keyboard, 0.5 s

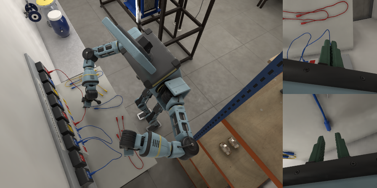R -483 1291 588, -51 86 -3, 6 1 -100, 24. L -81 988 182, -7 100 0, 10 1 -99, 3. Base. Camera 2128, -1 88 47, 100 1 0

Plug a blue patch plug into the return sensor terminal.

R> a4 f32 w1 L> z4
